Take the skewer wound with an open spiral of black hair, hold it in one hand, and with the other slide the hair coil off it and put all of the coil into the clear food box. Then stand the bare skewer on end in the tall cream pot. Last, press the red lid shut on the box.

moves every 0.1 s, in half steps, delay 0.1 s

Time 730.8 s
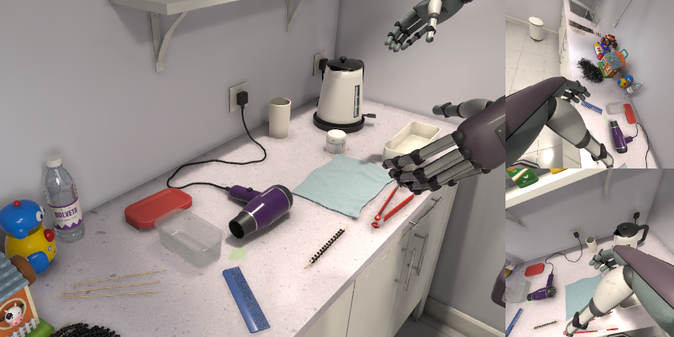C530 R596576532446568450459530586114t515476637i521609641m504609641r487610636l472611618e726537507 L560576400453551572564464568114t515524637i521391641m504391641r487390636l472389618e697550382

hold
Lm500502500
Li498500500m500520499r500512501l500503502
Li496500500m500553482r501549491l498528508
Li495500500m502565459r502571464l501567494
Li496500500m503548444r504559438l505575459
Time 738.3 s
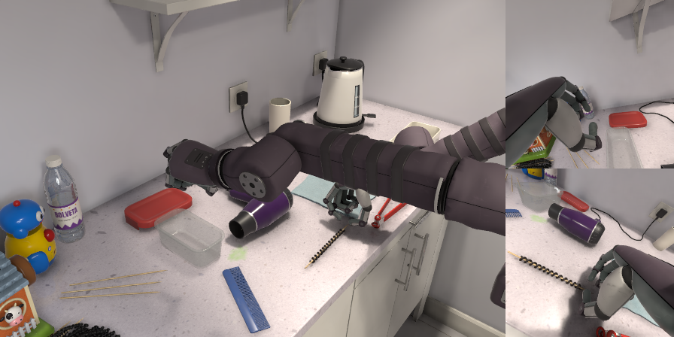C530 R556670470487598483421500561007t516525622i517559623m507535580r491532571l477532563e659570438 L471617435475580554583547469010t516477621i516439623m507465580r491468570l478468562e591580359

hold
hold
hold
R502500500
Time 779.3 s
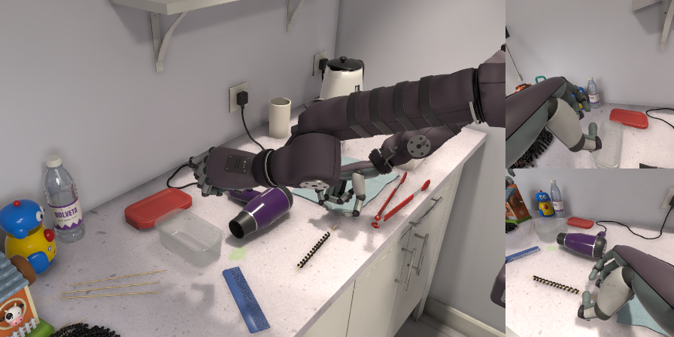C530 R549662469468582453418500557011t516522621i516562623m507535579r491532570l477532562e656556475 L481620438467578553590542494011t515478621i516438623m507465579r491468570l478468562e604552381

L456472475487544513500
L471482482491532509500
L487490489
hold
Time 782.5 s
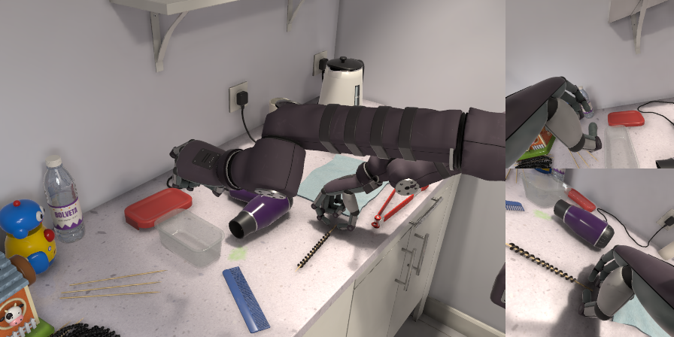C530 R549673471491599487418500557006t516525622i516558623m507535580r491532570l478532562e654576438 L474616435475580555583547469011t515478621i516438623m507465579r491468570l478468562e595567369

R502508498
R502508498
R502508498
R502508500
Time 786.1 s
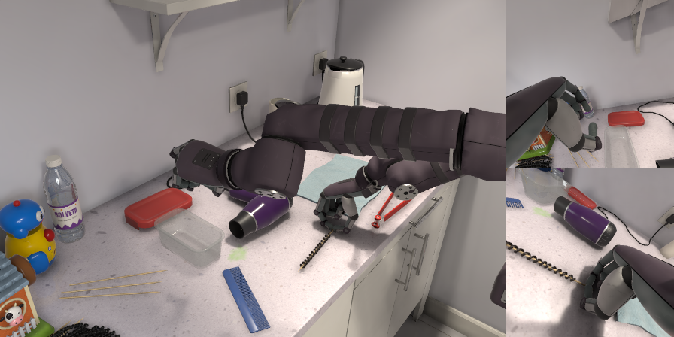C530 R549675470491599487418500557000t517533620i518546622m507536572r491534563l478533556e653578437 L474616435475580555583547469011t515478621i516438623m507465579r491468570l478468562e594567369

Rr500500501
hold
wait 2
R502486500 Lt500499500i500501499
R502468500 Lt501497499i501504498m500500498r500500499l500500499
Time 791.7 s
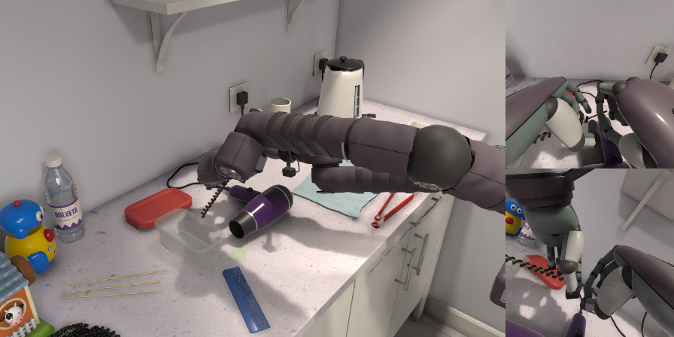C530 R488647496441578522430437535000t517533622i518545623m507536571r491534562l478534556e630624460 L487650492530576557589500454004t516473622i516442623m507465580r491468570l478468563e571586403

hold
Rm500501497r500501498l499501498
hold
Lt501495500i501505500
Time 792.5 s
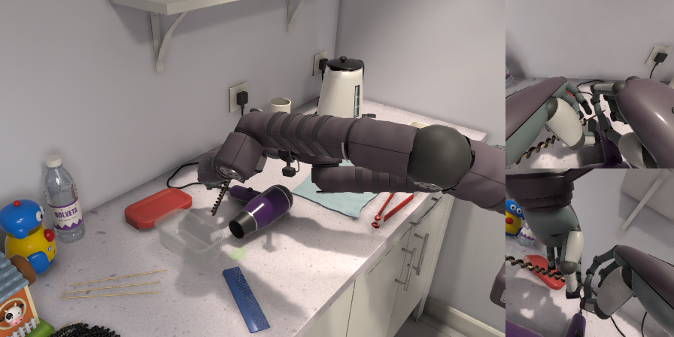C530 R488647496441578522430437535000t517533622i521545623m507538566r491536558l477535553e630624460 L487650492530576557589500454000t517470621i517447621m507465578r491468569l478468562e571586403

Rt501508497i499492494l500500499 Lt501490496m500500496r500499496l500499497
Rt501509496i499490493 Lt501492497i500503500m500500496l500499497
Rt501511495i498488491 Lt501494498i500501501m500500496r500499497l500499497
Rt502512495i498487490 Lt501495499i500501502m500500496r500499497l500499497
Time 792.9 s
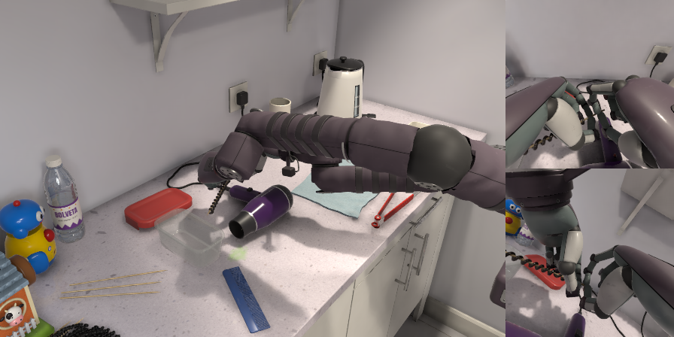C530 R488647496441578522430437535000t517534622i523545623m507538566r491536558l477535552e630624460 L487650492530576557589500454000t517467620i518453618m507465573r491467564l478467558e571586403

Rt503510496i501488492m500500499 Li500501501m500500496r500499497l500499497
Rt504506498i501492495r499500499 Lt500497499i500500501m500499497r500499497l500499497
Lm500498499r499499499l500499499
Lt500498499m500499502r500500501l500500501
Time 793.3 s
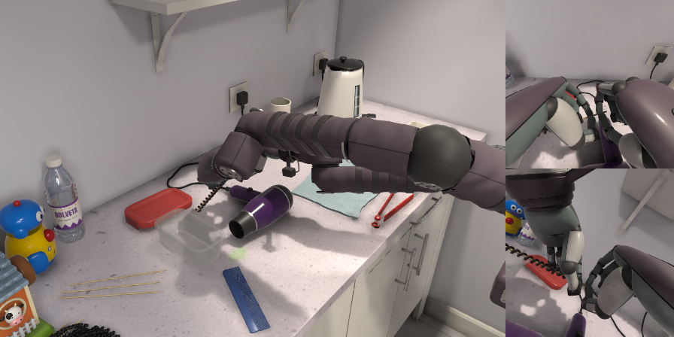C530 R488647496441578522430437535000t515534621i518546623m507538565r491536558l477535552e630624460 L487650492530576557589500454000t517466621i518452622m507465568r491465560l478466554e571586403

Ri502492494 Lt500499500i499500500m500500504r500501503l500501503
Lm500501505r500501504l500502504
Li500500501m500501505r500501504
Lm499500504r500501504l500501503
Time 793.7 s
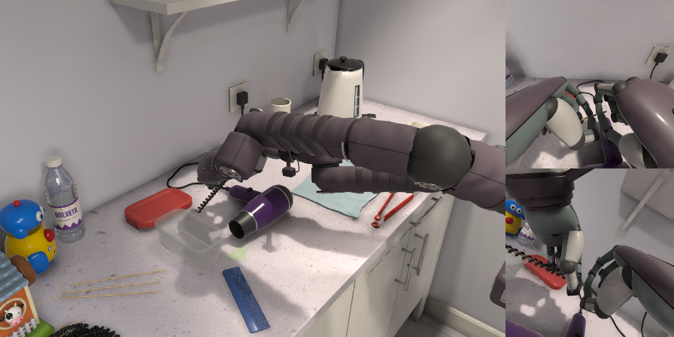C530 R488647496441578522430437535000t518534622i520546624m507538565r490536557l477535552e630624460 L487650492530577557589500454000t517467622i517451622m507464571r491466562l478467556e571586403

Lm499500504
Lr500501502l500500502
Lr500500502l500500502
Lm500500502
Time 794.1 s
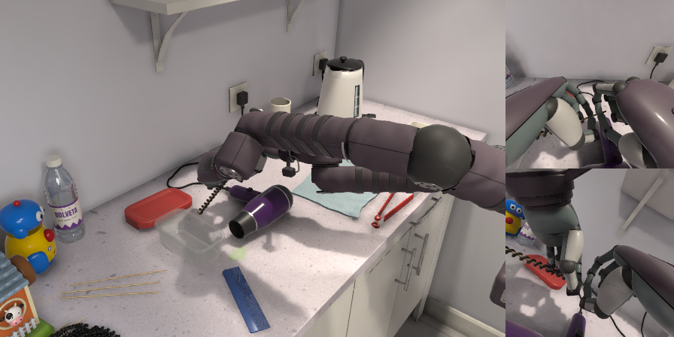C530 R488647496441578522430437535000t518534622i520546624m507538565r490536557l477535552e630624460 L487650492530577557589500454000t517467622i518450623m506465576r491467566l478468559e571586403

Lt500501500i499498500m500500503r500500503l500500503
Lt500502500m500500504
Lm500499504l500501503
Lt501500499m500499504r500501501l500501501
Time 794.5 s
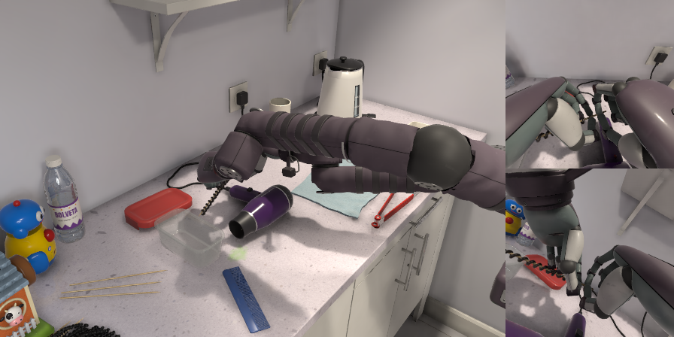C530 R488647496441578522430437535000t518534622i520546623m507538565r490536557l477535552e630624460 L487650492530577557589500454000t516468622i517449623m507465578r491467569l478468562e571586403

Lm500499502r500501501
Lm500500499l500500499
Lr500500501
Lt500498499
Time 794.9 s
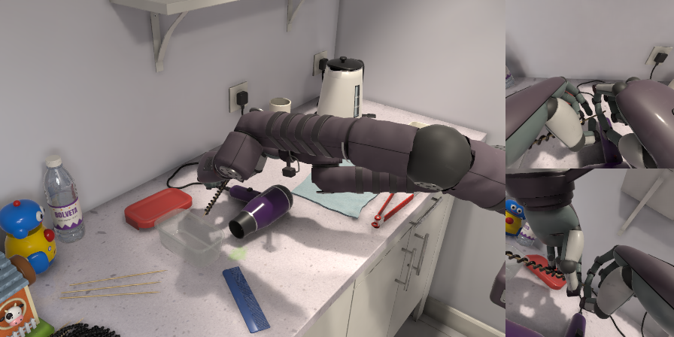C530 R488647496441578522430437535000t518534622i520546623m507538565r490536557l477535552e630624460 L487650492530577557589500454000t517469622i517448623m507465581r491468570l478469563e571586403

hold
hold
hold
Lt501498500
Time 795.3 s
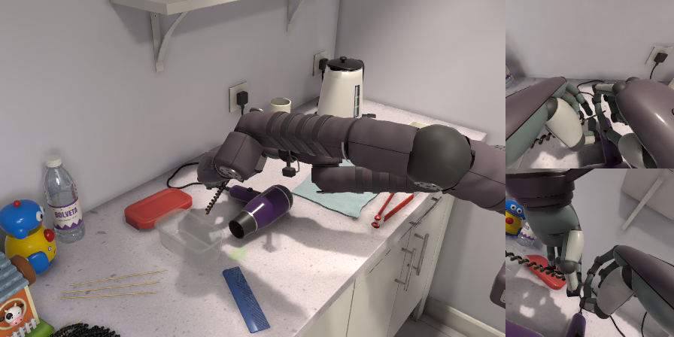C530 R488647496441578522430437535000t518534622i520546623m507538565r490536557l477535552e630624460 L487650492530577557589500454000t517469622i517448623m507465580r491468571l478468563e571586403

hold
Lt501497500
hold
hold
Lt500498499
Lr500499500
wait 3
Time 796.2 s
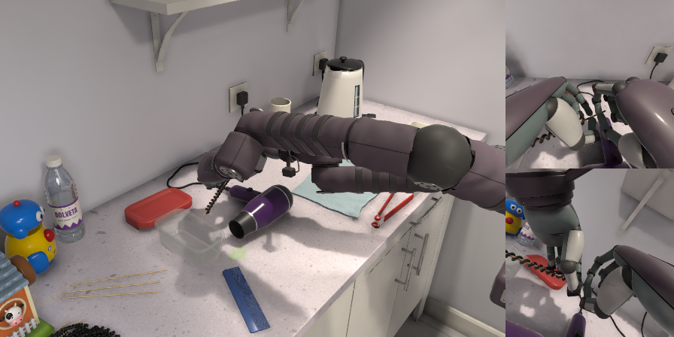C530 R488647496441578522430437535000t518534622i520546623m507538565r490536557l477535552e630624460 L487650492530577557589500454000t517468622i517448623m507465580r491467570l478468563e571586403

hold
Lr500501500
hold
hold
Lt500497499
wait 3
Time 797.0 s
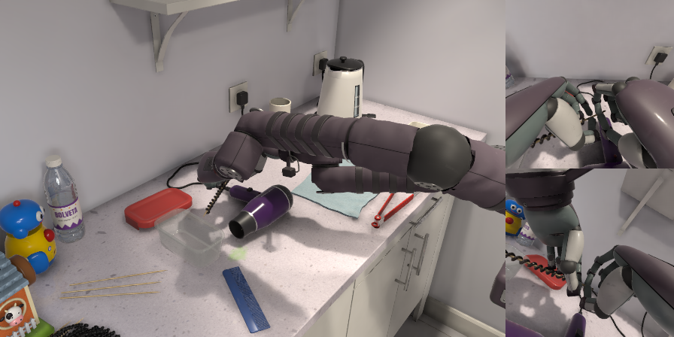C530 R488647496441578522430437535000t518534622i520546623m507538565r490536557l477535552e630624460 L487650492530577557589500454000t517468622i517448623m507465580r491468570l478468563e571586403

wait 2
Lr500500499
hold
Lt500497498
hold
Rt503507497i500490493 Lr500500501
Rt503508497i500489492
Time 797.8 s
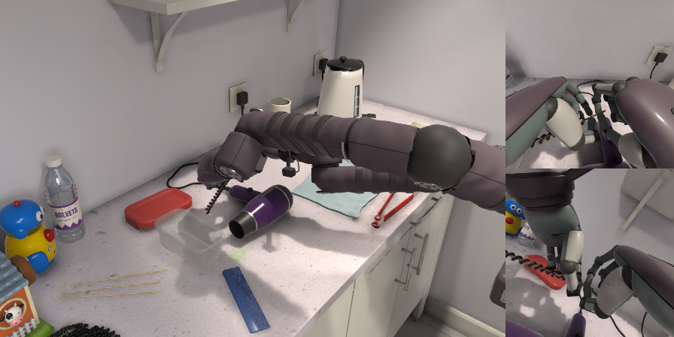C530 R488647496441578522430437535000t518534622i520546623m507538565r490536557l477535552e630624460 L487650492530577557589500454000t517468621i517448623m507465580r491468569l478468563e571586403

Ri500491493 Lt500498499
Rt503507498i502493495
Rt502508497i500491493 Lt500499500
Rt500510496i497488490
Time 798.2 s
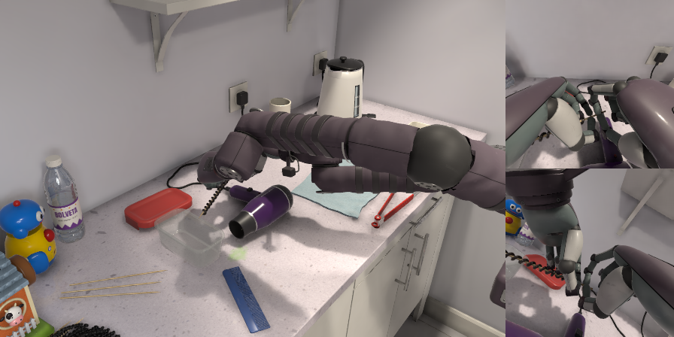C530 R488647496441578522430437535000t519534622i522546624m507538565r490536557l477535552e630624460 L487650492530577557589500454000t516467621i517448623m507465580r491468570l478468563e571586403

Rt502506497i500491494
Rt502507497i502492495 Lt500500501
hold
Rt500507497i499491493 Lt501501501
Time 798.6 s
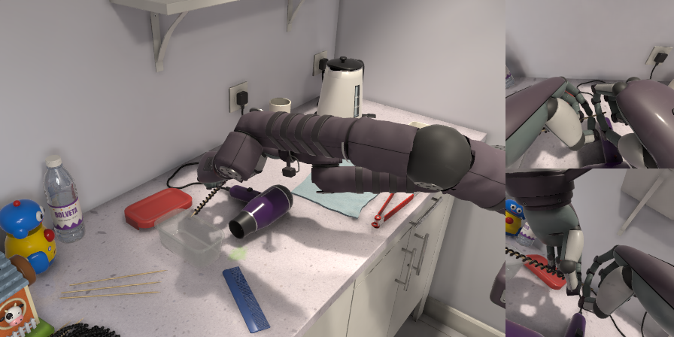C530 R488647496441578522430437535000t520533622i521546624m507538565r490536557l477535552e630624460 L487650492530576557589500454000t517467621i517448623m507465580r491468570l478468563e571586403

hold
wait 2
Lt500500499
hold
hold
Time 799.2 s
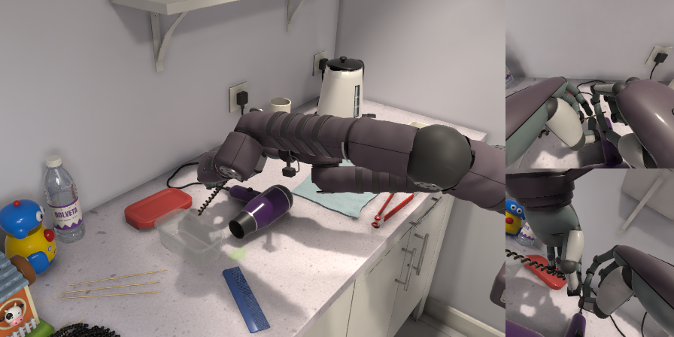C530 R488647496441578522430437535000t520533622i521546623m507538565r490536557l477535552e630624460 L487650492530576557589500454000t517468621i517448623m507465580r491468570l478468563e571586403

Lt500499500
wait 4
Lt499499500
hold
hold
hold
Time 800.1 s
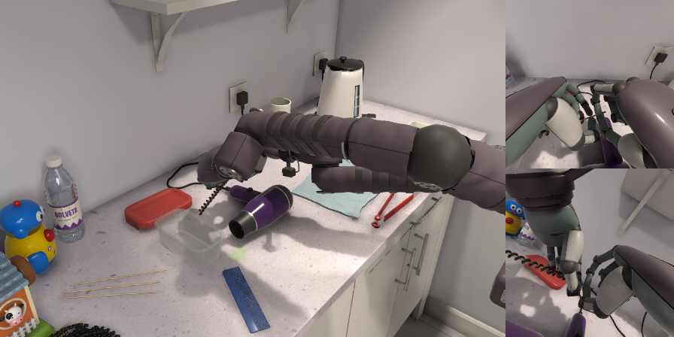C530 R488647496441578522430437535000t520533622i521546623m507538565r490536557l477535552e630624460 L487650492530576557589500454000t517468622i517448623m507465580r491468570l478468563e571586403

hold
hold
hold
hold
Lt501499499
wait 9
Lt499500500
Lt499502501i500498500
hold
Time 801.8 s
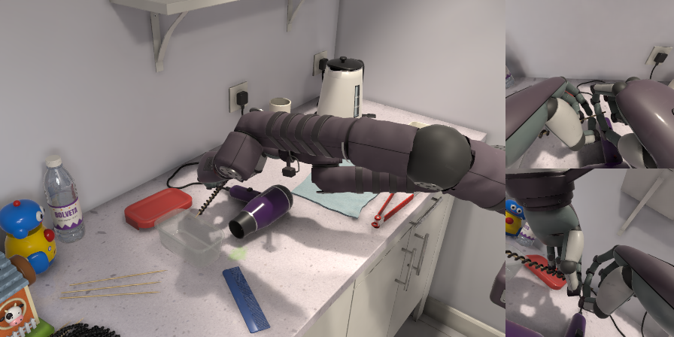C530 R488647496441578522430437535000t520533622i521546623m507538565r490536557l477535552e630624460 L487650492530576557589500454000t517468621i517448623m507465580r491468570l478468563e571586403

hold
hold
Lt500500499
hold
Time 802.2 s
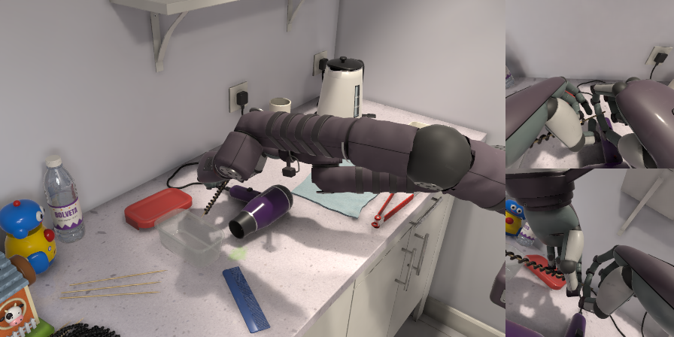C530 R488647496441578522430437535000t519533622i521545623m507538565r490536557l477535552e630624460 L487650492530576557589500454000t516470622i517446623m507465580r491468570l478468563e571586403

hold
hold
hold
Lt501499500
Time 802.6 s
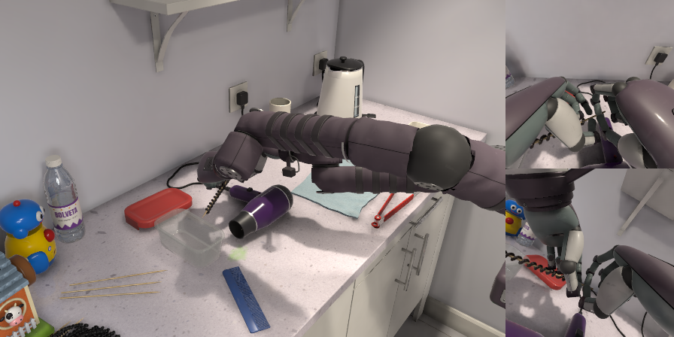C530 R488647496441578522430437535000t519533622i521545623m507538565r490536557l477535552e630624460 L487650492530576557589500454000t516470621i517446623m507465580r491468570l478468563e571586403

hold
Li500502499
Lt500498500i500501500
hold
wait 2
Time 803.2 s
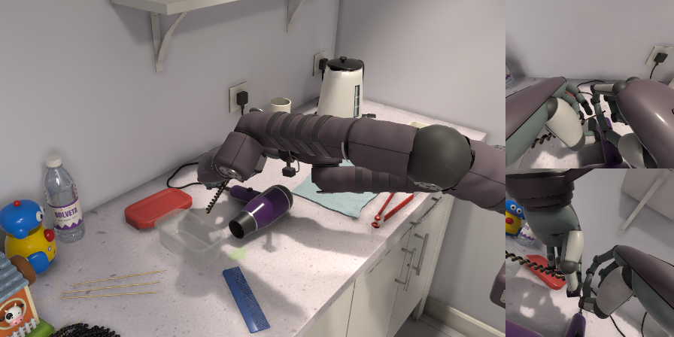C530 R488647496441578522430437535000t519533622i521545623m507538565r490536557l477535552e630624460 L487650492530576557589500454000t517469622i517447623m507465580r491468570l478468563e571586403

hold
hold
hold
Lt500498499
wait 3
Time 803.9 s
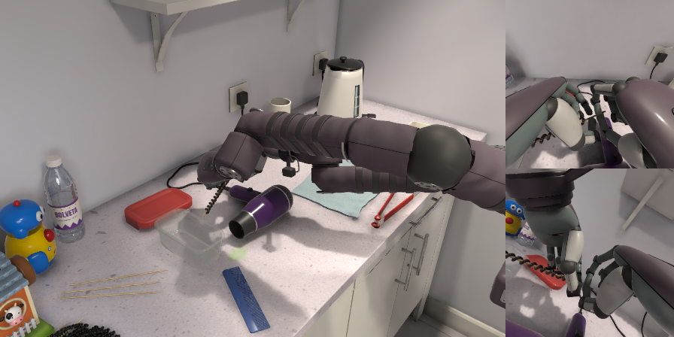C530 R488647496441578522430437535000t519533622i521546623m507538565r490536557l477535552e630624460 L487650492530576557589500454000t517469622i517447623m507465580r491468570l478468563e571586403

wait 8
R506498498500504500500 L502498494498496500500t499498500
R508500497502508500500 L503500486496494502500
R508502497502510500500 L500502476490490505500
R508502497502510500500 L496504470485490509500e512476497
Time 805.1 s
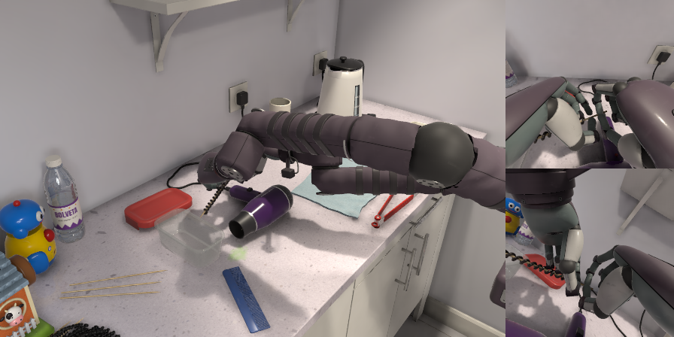C530 R488648496442578524431437536000t519533622i521546623m507538565r490536557l477535552e630624460 L487650491528577557590500456000t516468622i517447623m507465580r491468570l478468563e572584403

R508502497502510500500 L492504467481496509500t500499499
R510504497502512500500 L490506467481504509500
R508504497502512498500 L488506467485508507500
R508502497502510498500 L486508467490510505500t501500500
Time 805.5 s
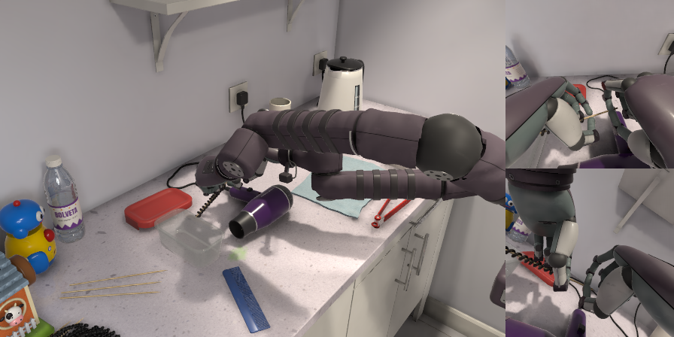C530 R489649495443577528434437540000t519533622i521545623m507538565r490536557l477535552e630627460 L485652485523584549590500457000t516467621i517447623m507465580r491468570l478468563e574581403

L485506465
L486504467498504502500t501501500
R506498500500502500500 L486502467500502502500t500501500
L488502467502500504500
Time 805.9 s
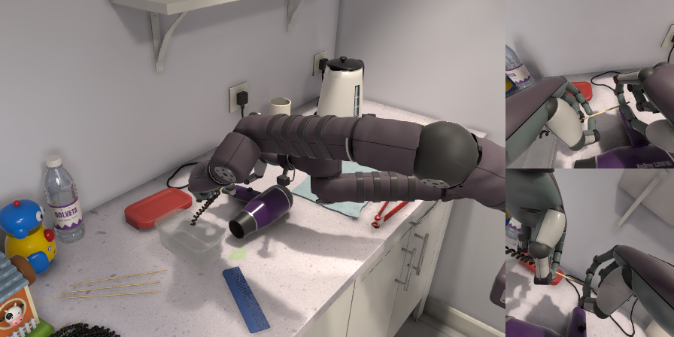C530 R489649495445578531434437542000t519533622i521545623m507538565r490536557l477535552e630628461 L482653479524586545589500454000t517468621i517447623m507465580r491468570l478468563e572583401

R506498498 L489502465
R508496497 L491502465502500504500
R510496495 L491502463
L491502463502500504500
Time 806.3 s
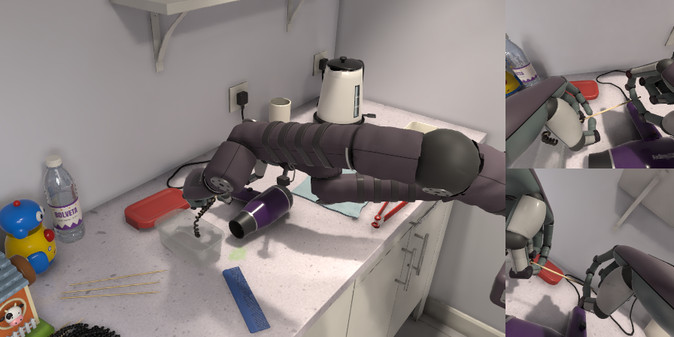C530 R490649495445578531435437542000t519533622i521545623m507538565r490536557l477535552e630628461 L479654473522586546589502454000t517469621i517447623m507465580r491468570l478468563e572585398

R510498497 L491502463
R510498497 L491502463502500504500
R510498497 L491502463
R508498495 L491502461502500504500
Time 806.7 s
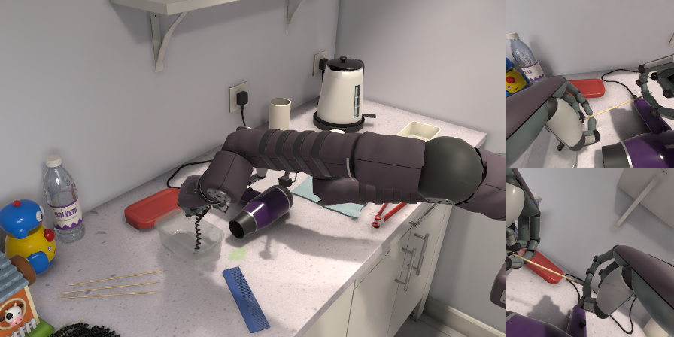C530 R491649494445578531435437542000t519533622i521545623m507538565r490536557l477535552e631627458 L477655466520586547589505454000t517469621i517447623m507465580r491468570l478468563e572586395

R508498495 L491502463
R510498497 L491502463502498502500
R510496497 L493502465502498502500
R510496497 L491502463502498504500
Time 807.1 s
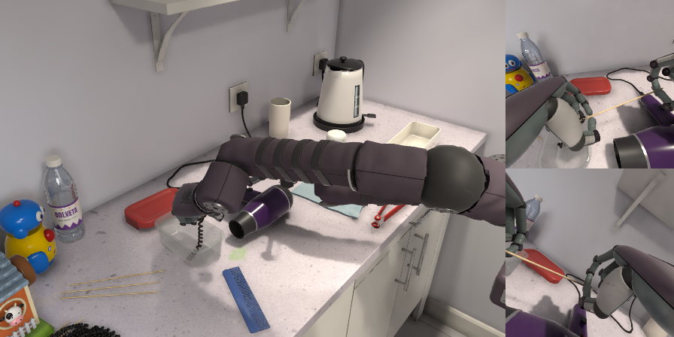C530 R491649493445578531435437542000t519533622i521545623m507538565r490536557l477535552e631627456 L475656460518586547589506454000t517469621i517447623m507465580r491468570l478468563e572588392

R508496495 L491500463502500504500
R508498495 L491502461
R508498497 L491502461502500502500
R508498497 L493502465
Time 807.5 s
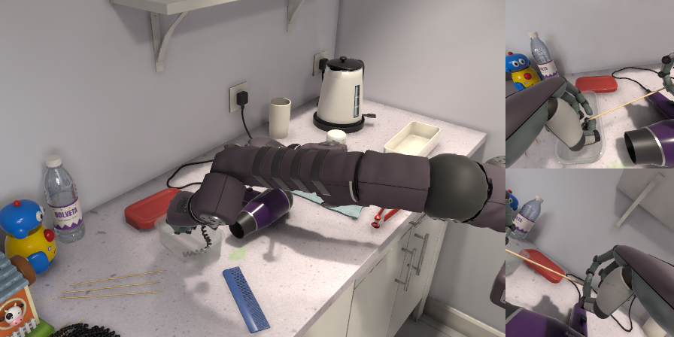C530 R492649492445578531435437542000t519534622i521545623m507538565r490536557l477535552e632627454 L473657453517586548589508455000t517469621i517447623m507465580r491468570l478468563e572590388

L496500476
R506496498
L502498498
hold
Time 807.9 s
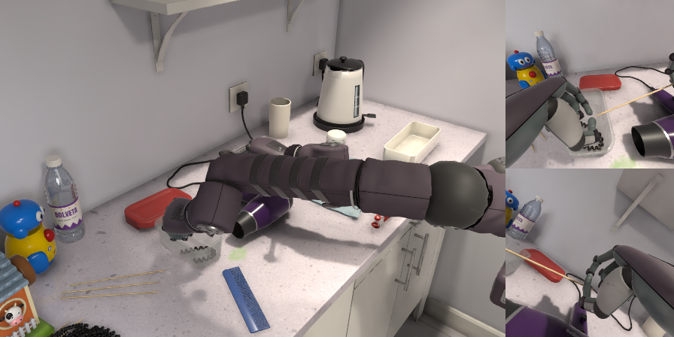C530 R493649492445578531435437542000t519534622i521545623m507538565r490536557l477535552e632627452 L471657450516586549589509455000t517469621i517447623m507465580r491468570l478468563e572592387

hold
hold
R509484519506500498500 L504496500t499506500i499494499
R513470541512498495500 L504492500
R519452566521498494500 L504476500
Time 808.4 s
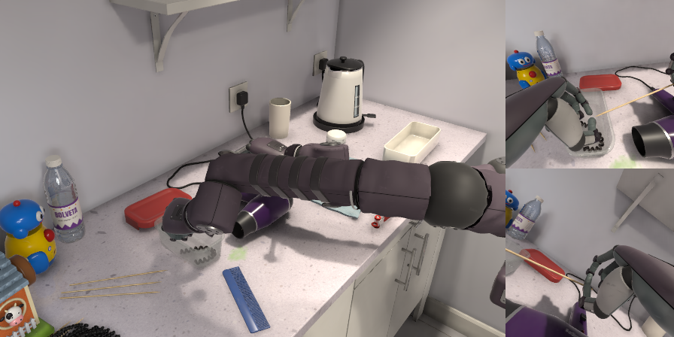C530 R493649492446578532434437542000t519534622i521545623m507538565r490536557l477535552e632626452 L471657450516586549589509455000t517470621i517446623m507465580r491468570l478468563e572592387

R522442580527496490500 L504456498i500499500
R527432592531496488500 L501436484
R528428600533496488500t501509496i499490493 L498424468
R532424605535496489500t501510496i499489493 L498420450
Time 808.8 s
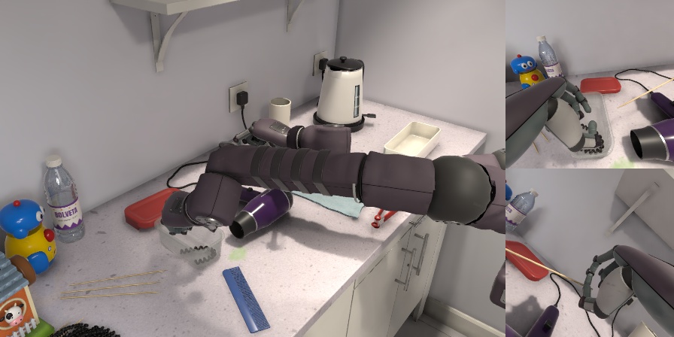C530 R496640506449575542430436531000t519534622i521545623m507538565r490536557l477535552e632620452 L471652449516586549589509455006t516474621i516441623m507465580r491468570l478468563e572589387

R534426607535496487500t502512495i500488492 L497420440
R534426609537496487500t503511495i502490493 L497426438
R534426609537496487500t502512495i502489493 L496432442
R534428609537496487500t503513494i503488491 L498442452
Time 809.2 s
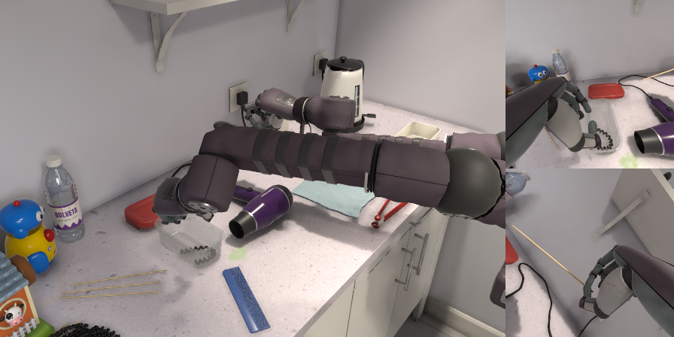C530 R501627525454569556425436516000t518534622i518545623m507538565r490536557l477535552e632611455 L470638440516586549589509455006t516474621i516441623m507465580r491468570l478468563e574586386

R536430609537496487500t502515493i503486490 L499452460
R536432611539496485500 L502468474
R536434611541496485500
R534436613541496485500i503485490
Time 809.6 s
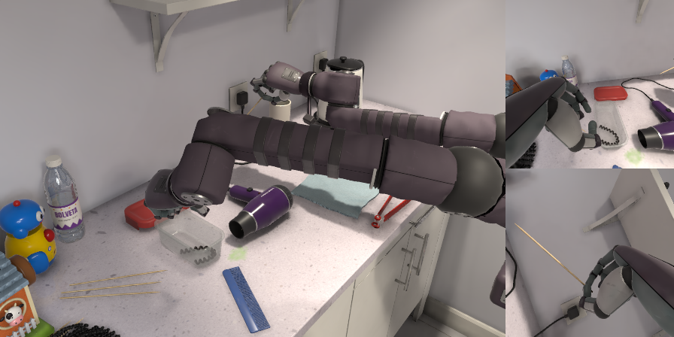C530 R507615544458558569419441500000t519534622i518545623m507538565r490536557l477535552e631604461 L469630432516586549589509455006t516474621i516441623m507465580r491468570l478468563e574585386

R533440615541496485500
R533444617543496485500
R531446617543494483500
R529452617545494483500
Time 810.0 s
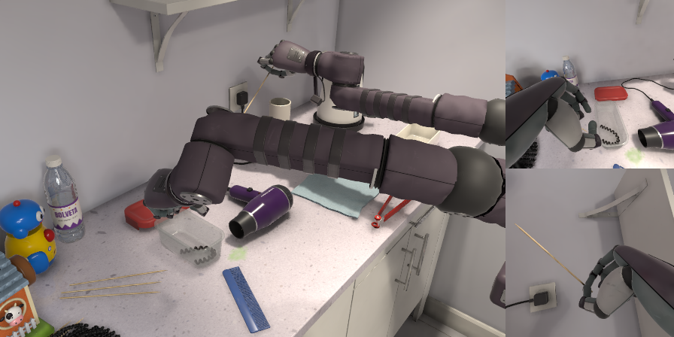C530 R512603565461543581414451484000t519534622i518545623m507538565r490536557l477535552e630601470 L469630432516586549589509455006t516474621i516441623m507465580r491468570l478468563e574586386

R527454614545494483500
R526464608543496485500
R522468602541496487500
R521476590537496487500
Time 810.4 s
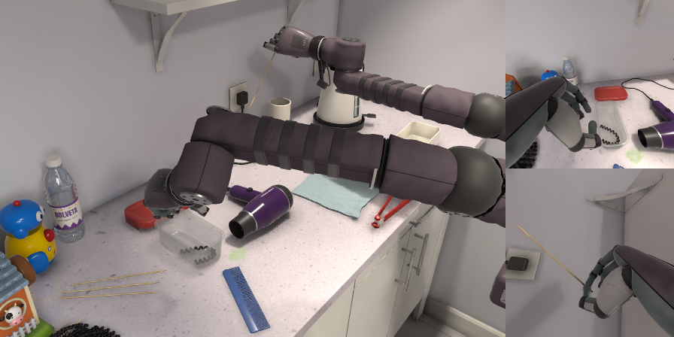C530 R516595585462524589410467471000t519534622i518545623m507538565r490536557l477535552e629604484 L469630432516586549589509455006t516474621i516441623m507465580r491468570l478468563e574586386

R520482580533496488500
R517486563527496490500
R514488551521496494500
R510492533514498495500t501511495i503489492
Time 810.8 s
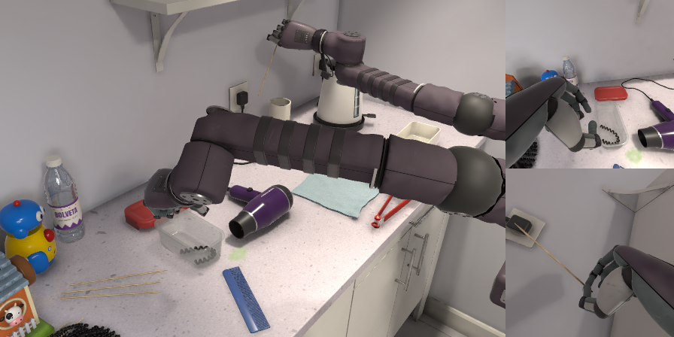C530 R519591599461509592409481463000t519534622i518545623m507538565r490536557l477535552e629609497 L469630432516586549589509455006t516474621i516441623m507465580r491468570l478468563e574586386

Rt500507497i501493495l500501500
hold
hold
hold
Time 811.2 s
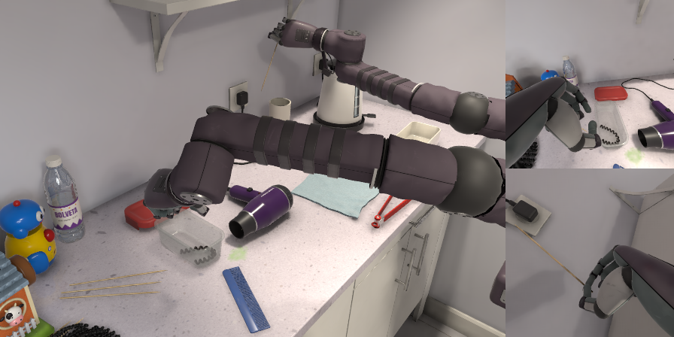C530 R520590603460504592409485461000t518534622i518545623m507538565r490536557l477536552e630610501 L469630432516586549589509455006t516474621i516441623m507465580r491468570l478468563e574586386

R506496496502500496500
R509496493505498490500
R511496485509498483500
R513496481512500479500
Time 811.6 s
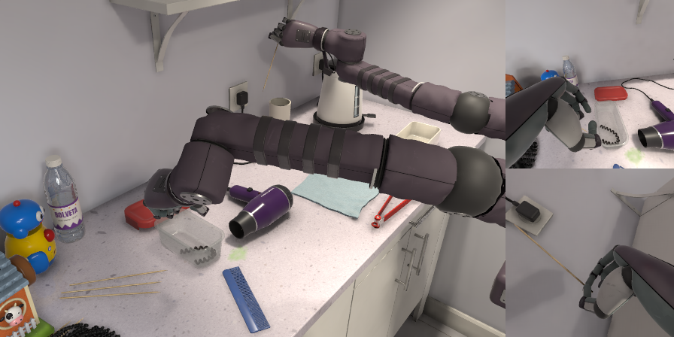C530 R520590603460504592409489461000t518534622i518545623m507538565r490536557l477536552e630609500 L469630432516586549589509455006t516474621i516441623m507465580r491468570l478468563e574586386

R514498477514500475500
R516500477514500473500
R516502477514498471500
R516508479514498471500i502492494
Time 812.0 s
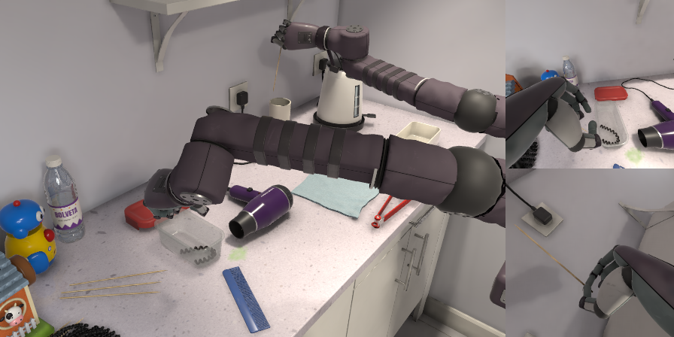C530 R522590599460502592408506460000t518534622i518545623m507538565r490536557l477536552e629606494 L469630432516586549589509455006t516474621i516441623m507465580r491468570l478468563e574586386

R511536489510500479500t500509496i502490493e495516482
R506570496505500488500t500510496
R502596504t499508497i501491494
R502602506t498507497i500492494
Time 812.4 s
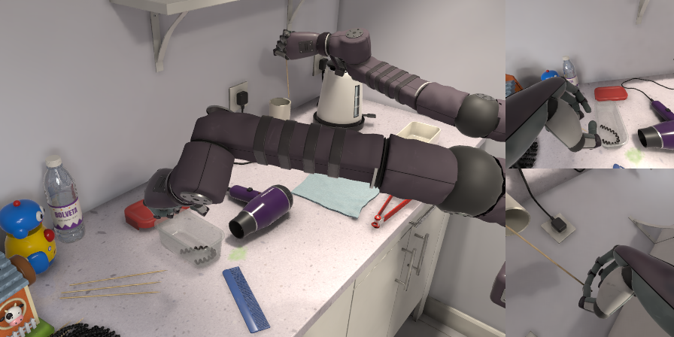C530 R523597597460501592410519460000t519534622i519545623m507538565r490536557l477536552e628607490 L469630432516586549589509455006t516474621i516441623m507465580r491468570l478468563e574585386

R502596506i501492495
R502588506
R502576504
R502566504
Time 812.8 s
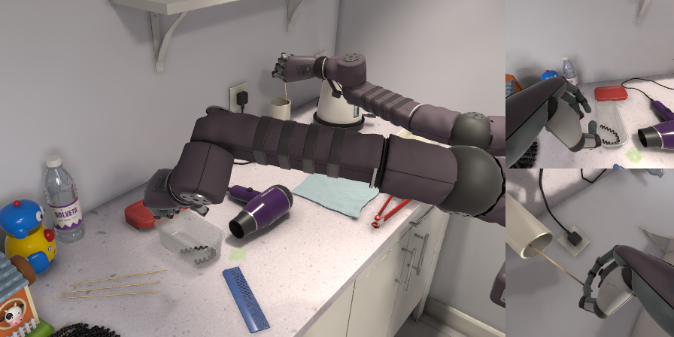C530 R522614598460501592410519460000t519534622i520545623m507538565r490536557l477536552e627618489 L469630432516586549589509455006t516474621i516441623m507465580r491468570l478468563e574585386

R502552502i500491494
R502540502t499509496i500490493
R504524502t499508497i500491494e501526508
Rt499507497i500492494
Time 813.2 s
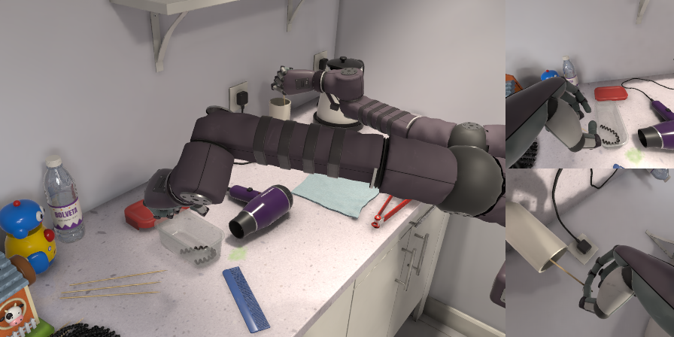C530 R522623598460501592410519460000t518534622i519545623m507538565r490536557l477536552e627624490 L469630432516586549589509455006t516474621i516441623m507465580r491468570l478468563e574585386

hold
hold
hold
Lt503507506i502504502m499503501r500502502l499502502
Lt503502506i501501502m499499506r500500505l498500504
